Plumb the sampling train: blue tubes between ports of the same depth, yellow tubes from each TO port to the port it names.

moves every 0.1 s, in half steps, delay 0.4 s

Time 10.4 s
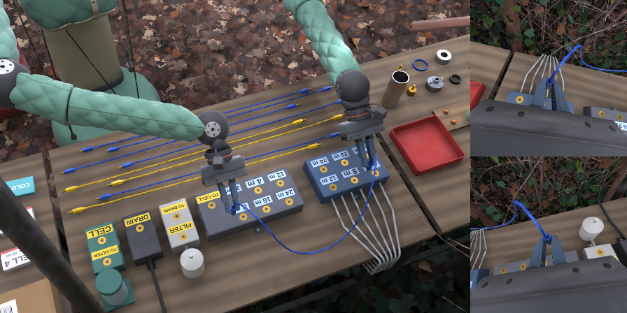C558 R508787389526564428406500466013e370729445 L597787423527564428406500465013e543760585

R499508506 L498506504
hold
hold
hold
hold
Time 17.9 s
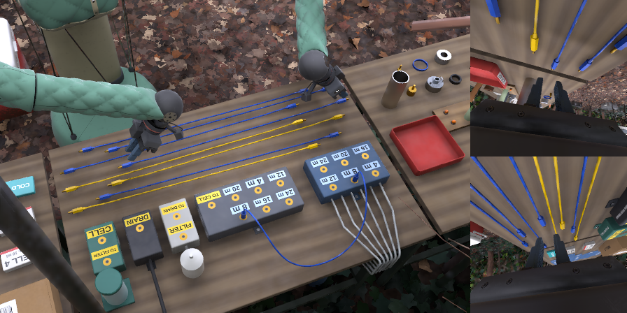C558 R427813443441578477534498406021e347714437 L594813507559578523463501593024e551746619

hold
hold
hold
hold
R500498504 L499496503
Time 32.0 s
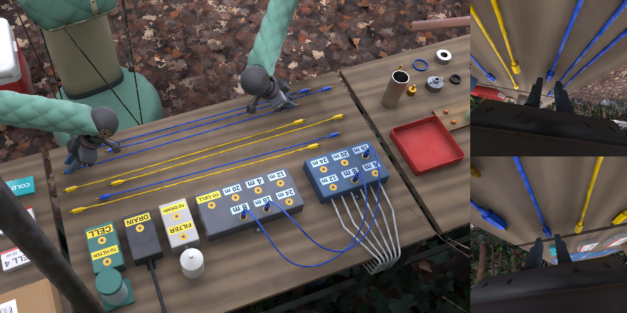C558 R381821437440577477535500406024e309710433 L555821503560577523464499593024e550751611

hold
R498502501503500501476 L497500499500500500476
hold
R498502501500500500500
hold
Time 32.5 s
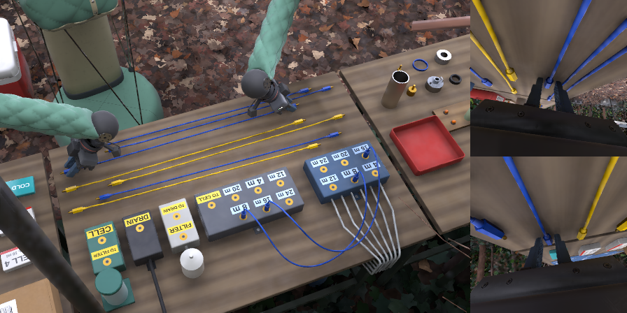C558 R381824437440577477535500406024e310712432 L555824503560576523464500593024e550752611

hold
hold
hold
hold
R498494504 L497492502
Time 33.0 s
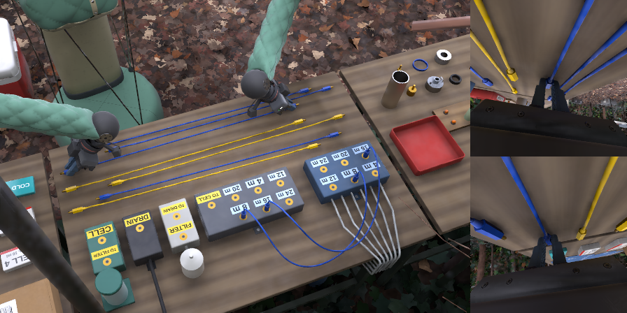C558 R381824436439576477535500406013e310712432 L555824503560576523464500593013e549752610

R500482504 L497482502
R506462501501500497500 L496460498497500502500
R513442499499502494500 L495440492494496501500
R527422490496508486500 L500420481487490506500
R541408482495514477500 L506408468479484511500
R555396468493520466500e475464509 L515394453468478517500
R563394458491522459500e473466510 L520390441463472520500
R570394449490524454500e470472509 L524392433459468521500
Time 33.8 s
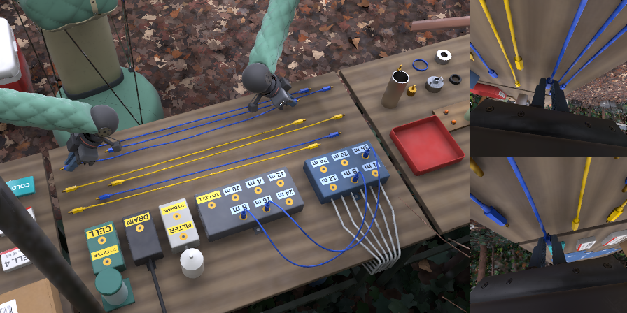C558 R385813436443579478533498406013e307706434 L555813501558579521462503592013e550749611

R573398440489526452500e476480508 L527398422455466523500
R574414430488528451500 L532414412454466524500
R579432418489530448500 L535430401451464523500
R582448402487532445500 L539442384448462526500
R583458392486532443500e504530491 L539454374448462526500e485512427
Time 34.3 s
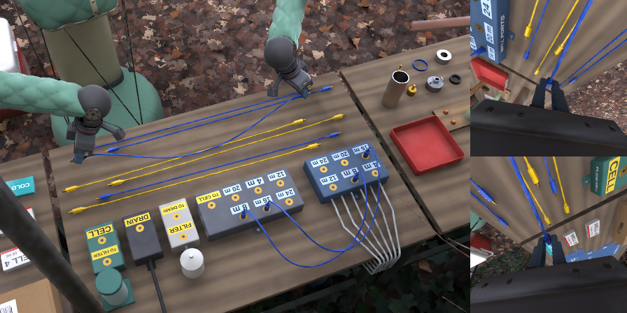C558 R402786424471594481509483402013e297696437 L561786484538592504437523574013e550743608

R581462388486530443500e511530491 L540460371448462526500
R581462388485530441500e519538488 L542458370445460525500
R585460391485532441500e529544486 L543460372445460525500
R589466400488530446500e545542486 L541464380451462523500
R598474415488526454500e567540487 L537474392456468520500
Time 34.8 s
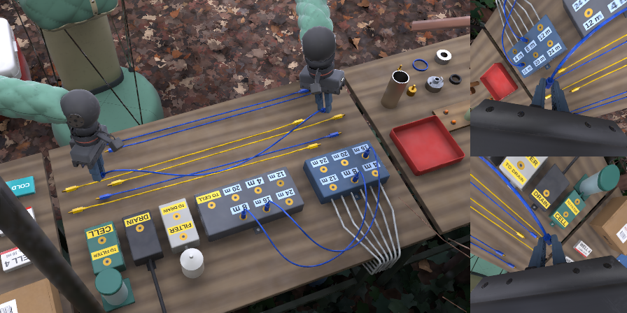C558 R425772398511596473471477407013e294700436 L572772454519594471411529535013e548744594

R607488438488522462500e587540488 L530486408465474515500
R625500462491516470500e612540491 L523500424472480512500
R635510482492512476500e632540496 L516508436479484508500
R641516492493510481500e641542504 L513516445483486506500
R642520497494508483500e650546510 L509516447484488505500
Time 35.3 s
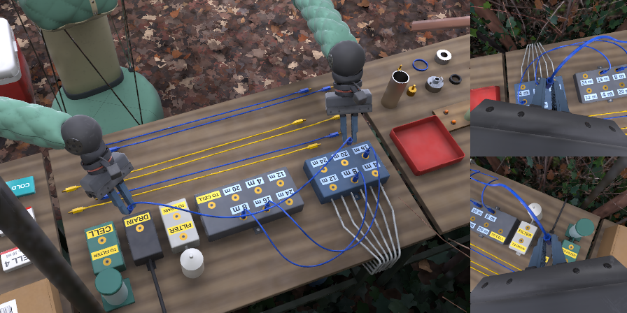C558 R450764374542580457440488421013e305707433 L583764424515579440401514495013e542749577

R641520499495508484500e654548520 L509516450484490505500
R635520505496508486500 L506516454487490506500
R628524524496508486500 L504520469489490505500
R613526545496506490500 L499520487490492504500
R596526575496504493500 L490520511494496501500
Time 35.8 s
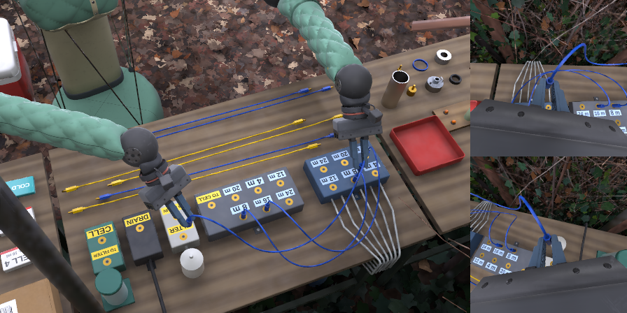C558 R487768370550570449432496427013e337714435 L587768408517569430402505481013e536753565

R585528598e593528536 L483522529496498500500
R574530614499500498500e583522535 L478528544
R571530621 L475528546
R568534620 L476532545
R564538611 L477536543
